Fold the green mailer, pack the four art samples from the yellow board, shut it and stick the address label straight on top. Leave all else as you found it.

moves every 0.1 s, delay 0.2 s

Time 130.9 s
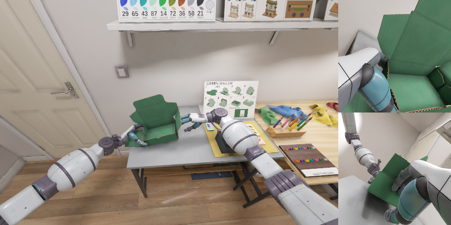C542 R520657381431572497428431497051t521519653i530590653m506591653e610628283 L461668379594533505507496400119t518522646i526358644m506359648e364621251

R479514497501499476500t501513498i500496500m500497500
R483511496501499475500t500503500i500507502m500511504
R483511496500498475500t500502500i500508502m500514505
R484512495500498475500
R483514495501498476500t500502500i500508502m500515506
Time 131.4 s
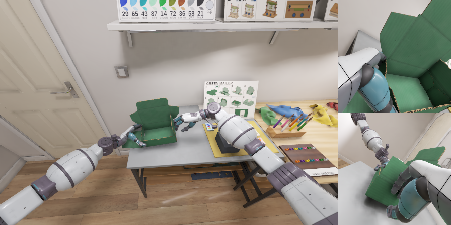C542 R517661382458591499409458497029t522527653i529579653m506572648e614621290 L461668378594533504505497400119t516523645i526356643m505360649e364620251

R485515495501498477500i501511502m500518506 Lt505489505i503505503m501507502
R489518496501498478500t500505500i501508503m500510505 Lt505491504i503504502m501506501
R493524496500499481500t500504500m500508505
R495528496499499484500t500513498i500505503m500505504e492494514
R498531497499499486500t502525493i500498501m500502503
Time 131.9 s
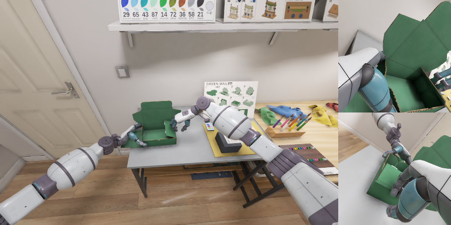C542 R515662383490599501401490496021t522530653i529570650m506572649e613613300 L462668379594533503505497400119t518524645i527355642m505359649e365620253

R500534497499499487500t502525493i500497501m500502504
R502535497498499488500t503528489i500493498m500500503
R505536497497499488500t502515495i500498501m500503506
R507538498497500489500t501509497i500503502m500505507
R502504504499500500500t501504499i501507504m500505505 L502503504499500500500
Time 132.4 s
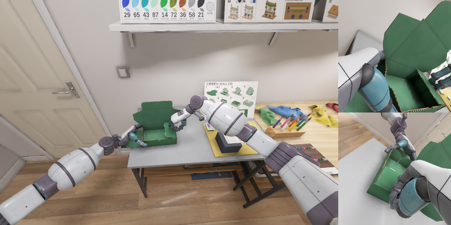C542 R513662384502600504400502495000t522549649i529561648m506564645e612610304 L463668379594533504505497400119t520524645i528355642m505359649e365620254

Rt501501499i501510504m500507505
Rt500494502i501513505m500509506
Rt499488504i501516505m499511506
R498506500t499488504i500516505m499512506
Ri500517505m499514506
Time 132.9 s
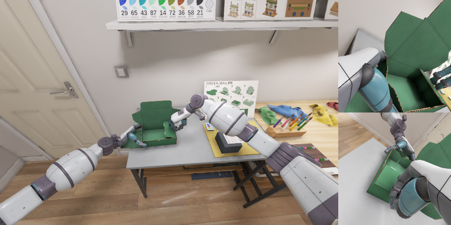C542 R513661383500600504400500495003t521544651i530566651m507568649e612610302 L462668378594533503505496400119t521524645i529356643m505360649e364620251

Rt500497501i500518505m499515507
Ri500520505m499516507
Ri500521505m499517507
R495508499499500499500t500501499i500521504m499517506
Ri500521504m499517507 Li501503502m502506502
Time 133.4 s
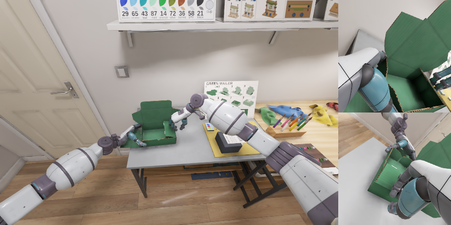C542 R514661383501600504400501495016t521536654i529571653m506573652e612610302 L461668379594533503505495400119t520524645i529356643m505359649e364620252

Ri500522504m499518507
Ri500522503m499518506
Ri501523503
Rt501500501i501522503m499517505
Rm499517505
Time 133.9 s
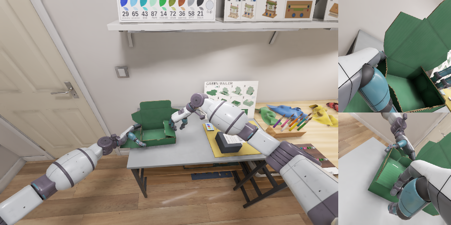C542 R514660384501600504400501495019t521537653i529576653m506577654e612609303 L461668379594533504505496400119t519524645i528355643m505359649e364620252

R495508499498499502500t500503500i501506502m500501502
R496505500497497507500t500506500i501500502m500497501
R497501501496496512500i500499501m500497500
R499496502495495514500t500501500i500504502m500501501
R500496502496496514500i500507501m500504501
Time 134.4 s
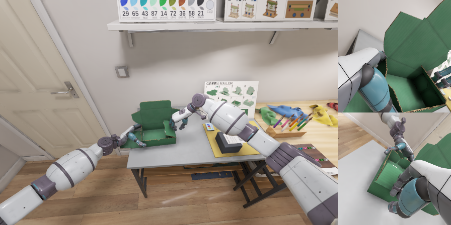C542 R514660383491600502401492492010t521541653i530571653m506572654e612611301 L462668378594533503505496400119t519524645i529355643m506359649e364620251

R501498502496497515500i500506501
R501502501497499516500t500498500i500505501m500504500 L501501500t500491504m500506502
R500504501497499517500t500497500i500505501m500504500
R499505500498500517500t500497500i500505501 Lt499490504
R498506500498500518500t500496500i500508501m500504500e491515489
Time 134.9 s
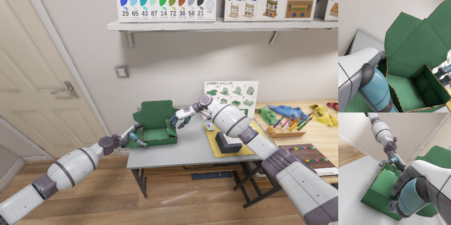C542 R512658384465594495407465489017t521539653i530575654m506577654e609617298 L462668378594533503505496400119t520525645i529355643m506360650e364620252

R498507500498500517500m500502500
R498507500498500516500t500495500i500511501m500505500
R497508499498500513500t500498500i500507501m500502500
R497506500498500509500t500495500i501509501m500505500
R495504500499500505500t500498500i501505500m500502500
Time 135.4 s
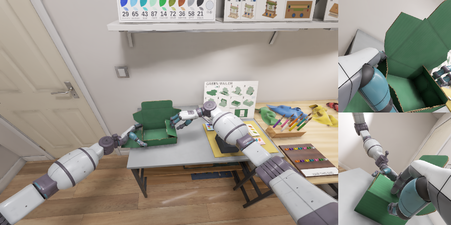C542 R510659384442581492420441490028t521534653i530583654m506582655e605623294 L462668379594533503505496400119t520525645i529355643m506360650e365620252

R496505500499500503500t500495500i500506500m500506500
R495504500t501498500i500500499m500505501
R495504500500500502500t501495500i499501500m500509501
R494503500t500497500i500498500 Lt500488504i500505502m501507501
R494504500t500494500i500503500m500509501
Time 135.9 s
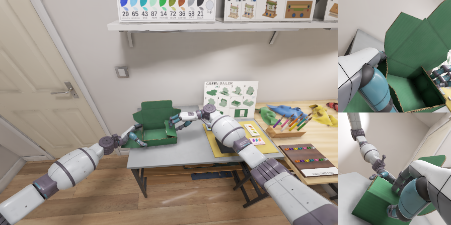C542 R508660385435575491425434491040t522529653i530590655m506587654e600627294 L462668379594533503505496400119t520525645i529355643m506360650e365620252

R494504500500500496500i500501500m500505501
R494505500501500490500t500495500i500504500m500503500 Lt500487505i500505503
R494504499502500486500t500498500i500502500m500498500
R494505499502500484500 Lt500486505i500506503m500508502
R495505499501500487500t500502500i500499500m500499500
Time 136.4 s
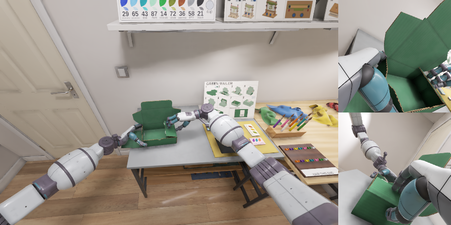C542 R506662385443582492419443490052t521521653i530593655m506595655e601625295 L462668379594533503505496400119t520524645i529356643m506360649e365620252

R498503500501500493500t501508499i500495499m500499499
hold
Rm500499500
hold
R499501499500500498500i500498500
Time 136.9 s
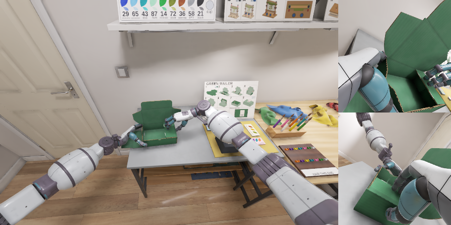C542 R505663385453588494412453489049t522523653i530591654m506593654e603622297 L462669379594533504505496400119t519523645i529356643m506360650e365620252

R498501499501500492500
R498501499502500485500e508484511
R497504499502500481500t500506500i500498500
R497508499502500480500m500499500
R498512499502500481500t500505500i500497500m500498500
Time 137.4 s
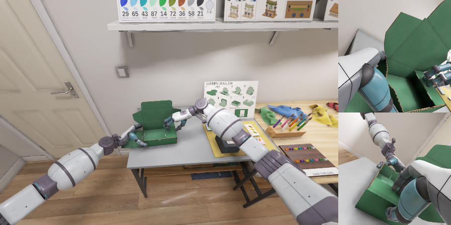C542 R505664385469595496406469488045t522526653i530590654m506593654e605617301 L462668379594533503505496400119t519524645i529356643m506360650e365620252

R499513500503500482500i500498500
R499512500502500484500
R500509500502500487500t500503500i500498500m500498500
R501507500501500491500i500497500m500498500
R502506500501500492500t500503500m500498500
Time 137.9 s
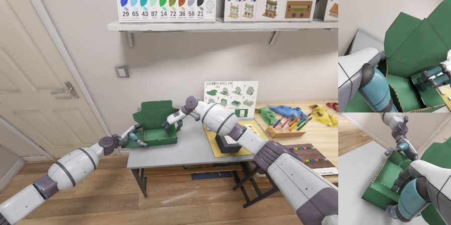C542 R505669384498600499401498488039t522530653i530588654m506591654e603612307 L463669379594533503505496400119t520524645i529356643m506360650e365620252

R501506500501500493500t500503499i500497500m500498500
R500505501501500493500t500503499i500497500m500498500
R500504501501500495500i500497500m500498500 Lt499485505m501508502
R500503500501499497500t500502500
Ri500497500m500499500
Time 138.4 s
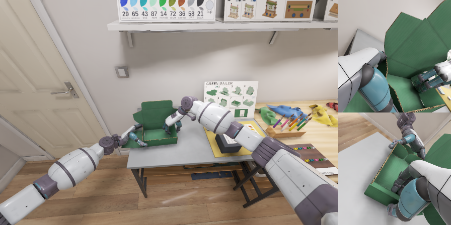C542 R506671385509600501401509488033t522533652i530585654m506588654e601610309 L463669379594533503505496400119t520524645i529356643m506360650e365620252

R500502500500500499500t500502500m500499500 L500500500501500501500
R500501500t500502500m500498500
Rt500503500i500497500
Rt500504500m500498500
R501502500t500505499i500496499m500498500
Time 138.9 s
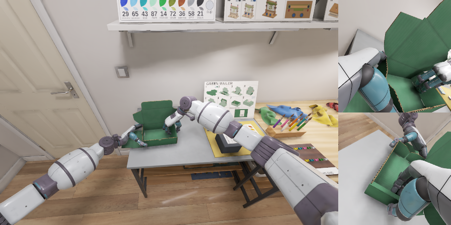C542 R506671385511599501401511488030t522534653i530583654m506585654e601610309 L463669379594534503505496400119t520524645i529356643m506360650e365620252

Rt500507499i500495499m500497500
Rt500507498i500494498
Rt500508499i500494499 L500500500501500500500
R500501500t500508498i500493499m500497499
Rt501509498
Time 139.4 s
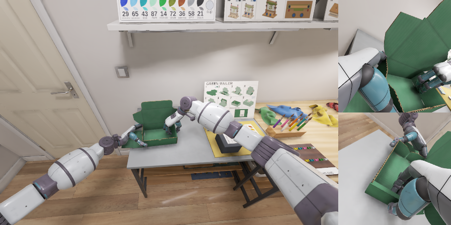C542 R506672385511599501401511488024t522537652i530581654m506583654e601610309 L462669379594534504505496400119t520524645i529356643m506360650e365620252

R500501500t501510497i500492498m500497499
Rt501511497m500497499
R500501500t501512498i499492498
Rt501512497
R500501499t501513497i500492498m500498500
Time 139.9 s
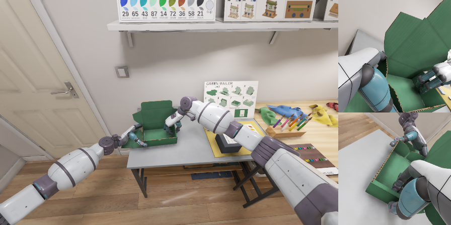C542 R507672385511599501401511488017t522540652i530577654m506579653e601610309 L462669379594534504505497400119t520524645i529356643m506360650e365620252

Rt501514496i500492498m500497500
Rt502514496i500492498
Rt502515496i500492498m500497500
R498501500t502516495i500491497m500497499
Rt502516495i500491497m500497499
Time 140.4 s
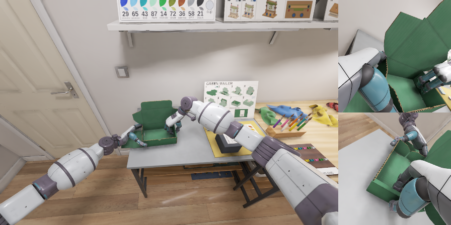C542 R507672385511599501401511488010t522544651i530572653m506575653e601610309 L462669379594534504505496400119t520524645i529356643m506360650e365620252

Rt502517494i500491497m500497499
Rt502518494
Ri499490497m500498500
Rt503520493i499490496m500497499
R498501499t503521493i499488496
Rt502517495i500491497
Rt501505498i500497499m500499500
R498501499t500499500i500501500m500501500
hold
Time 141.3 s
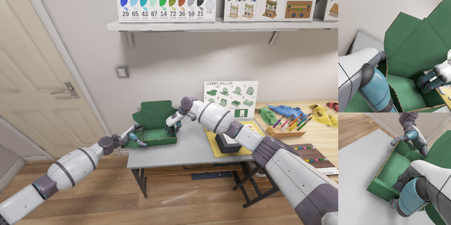C542 R508672385511599501401511488005t522546652i530570653m506572652e601610309 L462669379594534504505496400119t520524645i529356643m506360650e364620252

Rt500502500i500499500
R500500500t500502499i500499500
Rt501501499i500501500m500502500
Rt501498499i500505500m500505501
Ri500506499m500505500
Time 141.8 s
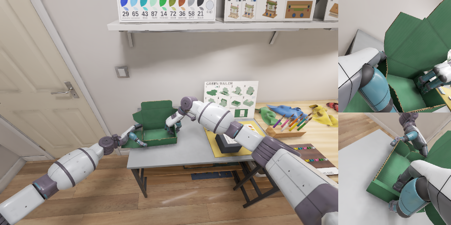C542 R507672385511599501401511488010t521542652i530571654m506573652e602610309 L462669379594534503505496400119t519524645i529356643m506360650e365620252

Rt500499499i500505499m500502500
Rt500500499
hold
R500498500500500501500i500499500
R500488500499500503500t500500501i500504501m500503502
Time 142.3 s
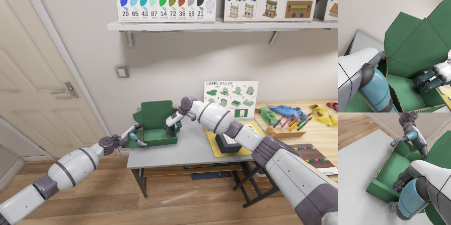C542 R507672385511599501401511487019t522538651i530578653m506577652e601610309 L463669379594534504505497400119t519523645i529356643m507360650e365621252

R501476500499500506500t501507499i500499500m500501501
R502469500499499508500t502518495i500492498m500497499e512492499
R503470500499499507500t503530489i500483494m500491496
R504473500499500505500t503530488i500483494m500490496
R503477500t503527489i500484494m500491497 Lt501484505i502506503m498508501
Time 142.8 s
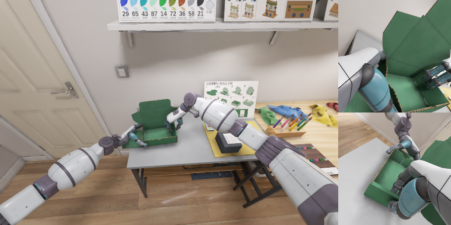C542 R508661385502600500401502487010t522545650i530575652m506576652e605607308 L462668379594534504505497400119t519523645i528356643m508360650e365621252

R502487500500500501500i499485495m500493498
R501494501i499483494m501491498
Rt503523490i499481493m501490496 Lt498485505m498508502
Rt503524490m501489496
R500502501t503526490i500481493m500489496
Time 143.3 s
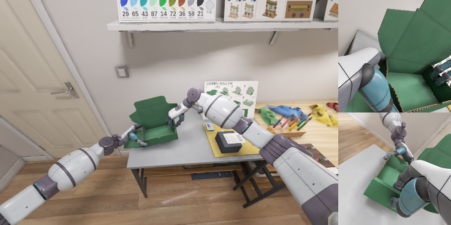C542 R509655385500600500401500487003t522549650i529573652m506573653e607606308 L463668379594533504505497400119t522522646i530356643m507360649e365621252

R500505500
R500505500t503526489i500480492m500488495
hold
hold
hold
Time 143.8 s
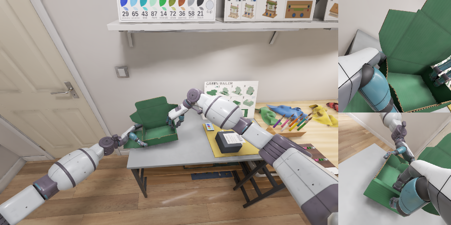C542 R509657385500600500401500487003t522549651i531572653m505573653e607606308 L463669379594534504505497400119t521523646i530356643m506360650e365621252

hold
R499500500 Lt497485505
R498500500
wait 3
R499501500
R499504500
R499506500
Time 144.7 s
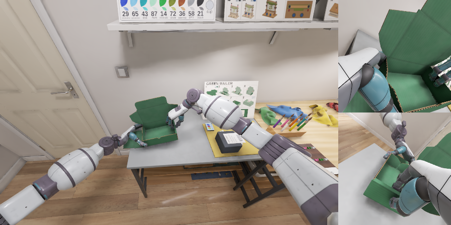C542 R509657385500600500401500487003t523549651i531572653m505573653e607607308 L462669379594534504505497400119t519523646i530356643m506360650e365620252

R499507500
R499508500
R499508500
R499508500 Lt500485505m501509502
R499508500
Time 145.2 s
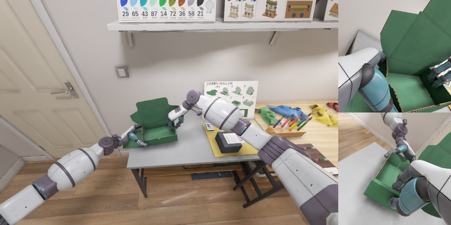C542 R509660385500600500401500487003t523549651i531572653m505572653e606608308 L462669379594534504506497400119t518523646i530356643m505359649e365620252

R499509500
R499509499
R499508499 Lt501485505i499506503m502509502
R499508500
R499508500
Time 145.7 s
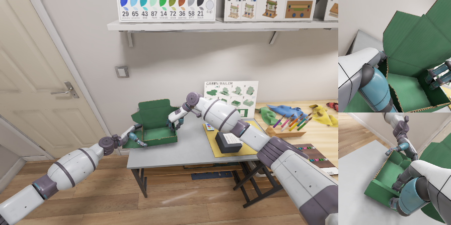C542 R509664385499600500401499487003t523548651i531571653m505571653e606609307 L462669379594534504506497400119t518523646i530356643m505359649e364620252

R499508500
R499507500
Rt502529487m501491496 Lt502486505i498507503
hold
hold
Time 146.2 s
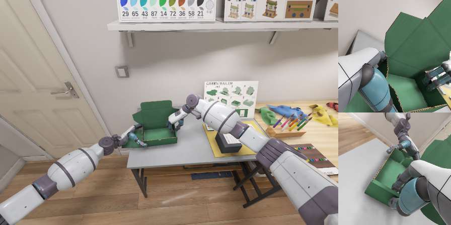C542 R509667385499600500401499487003t522548651i531571653m506571653e605610306 L462669379594534504506497400119t518523646i530356643m505359649e364620252

Rt501522491i498486494m501493497
R498501499t500508497i499495498m500497499
Rt500499500i501500500m499500500
R498500499i501501500m499501500
Ri501502500m500502500
R499500499t500501499
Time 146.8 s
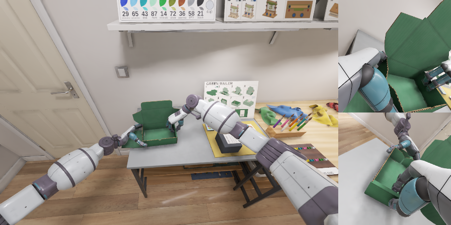C542 R509667385499600500401499487008t522544652i531572653m505572653e605610307 L462669379594534504505497400119t519523646i529356643m505359649e365620252

Rt500500499i500503500m500503500
Rt500495500i500507501m500505501
Rt500494500i499508501m500506501
Rt499493501i499506501
R500498500t499497501i499501501
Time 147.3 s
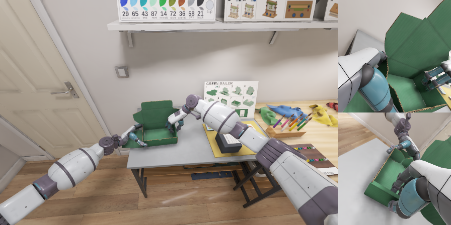C542 R508667385499600500401499487019t522539652i531579654m506578654e605610306 L463669379594534504505497400119t519523646i529356643m505360649e365620252

R501487500t500500501
R501475500i499500500m500499500 L500500500500500499500
R505471500t500505500i500498500m500496500
R507477500t500505500i500495500
R507487501t500505500i500496500m500496500
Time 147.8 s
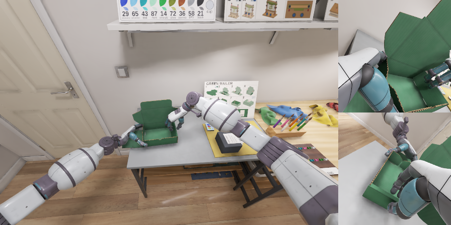C542 R509659385499600500401499487022t522537653i530580654m506579654e607608307 L463669379594534504505497400119t520523646i529356643m506360650e365621252

Rt500504500i500495500m500496500
Rt500504500i500495500m500496500
Rt500504500m500496500
Rt500504500i500495500m500496500 L499499500
R500500499500501499500t500504500i500495500m500496500
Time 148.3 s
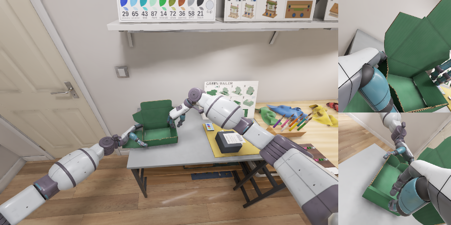C542 R511656385499600500401499487008t522544653i530573655m506572654e608607308 L463669379594534504505497400119t520523646i529356643m506360650e365621252

Rt499504500i500495500m500496500 Lt500485505i499506502m502509502
R500500500500500500500t499504500i500494500m500495500
Rt500501500i500499500m500501500
Rt501509497i500493497m500497499
R500501500500500501500t501508497i500495497m500499499
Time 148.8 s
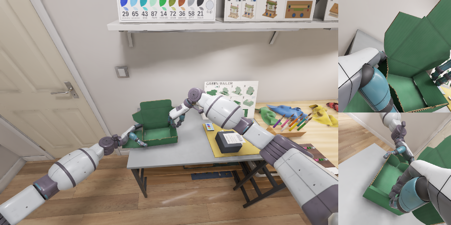C542 R511656385500600500401500487000t521549653i530566655m506566654e608607308 L463669379594534504505497400119t519523646i529357643m506360650e365621252

R499501500499500504500t500502499i500499499m500500499
R499502499499500507500t500496501i500504501m500504501
R500502499499500508500t500491501i500508501m500508501
R500503500499500507500t500494500i500505500m500504501
R499504500500500505500t500493500i500506500m500506500
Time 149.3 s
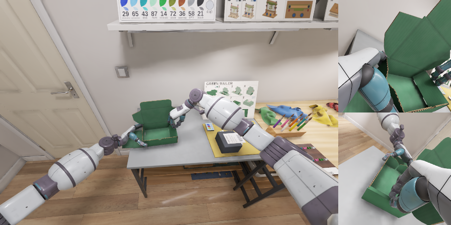C542 R510656385492600499401492487001t521548653i530569655m506569654e608609305 L462669379594534504505497400119t519523646i529357643m506360650e365621252

R497506499500500503500t500498500i500501500m500501500
R496508499t500495500i500504500m500504500
R495508500500500499500
R496510500500500498500t500494500i500506500m500506500
R496510500500500498500t500498500i500502500m500502500
